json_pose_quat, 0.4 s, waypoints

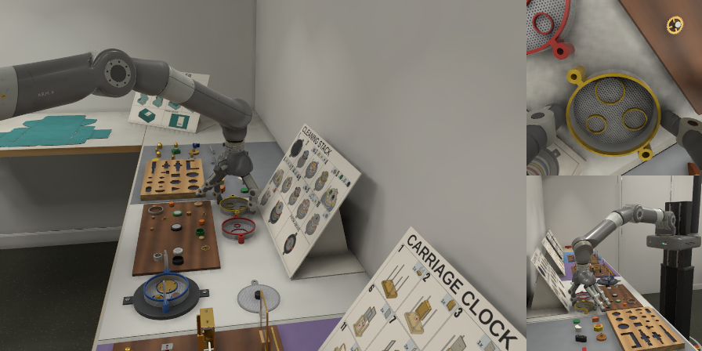R 795 139 26, 0 0 -100, -42 91 0, 98, tips 0 -63 176, 30 121 160, 0 58 178, -30 125 157. Base. Camera 188 -901 613, 52 76 -38, 83 -56 2
{"arm": {"position": [0.795, 0.139, 0.026], "rotation": [0.003, 0.216, -0.976, 0.001], "gripper": 0.098, "thumb": [0.000, -0.063, 0.176], "index": [0.030, 0.121, 0.160], "middle": [0.000, 0.058, 0.178], "ring": [-0.030, 0.125, 0.157]}, "base": [0.000, 0.000, 0.000]}

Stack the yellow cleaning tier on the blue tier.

{"arm": {"gripper": 0.076, "thumb": [0.000, -0.054, 0.176], "index": [0.030, 0.118, 0.163], "middle": [0.000, 0.043, 0.177], "ring": [-0.030, 0.118, 0.162]}}
